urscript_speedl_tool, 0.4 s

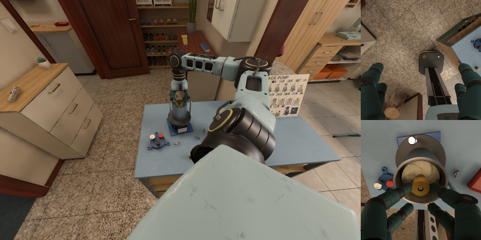R -3 460 519, 2 98 -17, 99 0 15, 24, tips 19 -20 131, 19 20 131, -19 19 131, -19 -20 131. L -424 136 -17, 0 100 0, 55 0 84, 112, tips 19 66 131, 19 -66 131, -19 -66 131, -19 66 131. Base. Head -57 50. Camera 697, 0 77 64, 100 0 0

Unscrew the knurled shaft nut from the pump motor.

speedl(in_tool([-0.001, 0.000, 0.000, 0.00, 0.00, 0.02]), a=5) # right
rq_move(202) # right
set_thumb([-0.003, -0.005, 0.000]) # right
set_index([0.000, 0.004, -0.002]) # right
set_middle([0.000, 0.000, 0.000]) # right
set_ring([0.000, 0.011, 0.000]) # right
speedl(in_tool([0.000, 0.000, 0.000, 0.00, 0.00, 0.00]), a=5) # left
rq_move(0) # left
set_thumb([0.000, 0.000, 0.000]) # left
set_index([0.000, 0.000, 0.000]) # left
set_middle([0.000, 0.000, 0.000]) # left
set_ring([0.000, 0.000, 0.000]) # left
set_base([0.000, 0.000, 0.000])
set_head([0.00, 0.00])
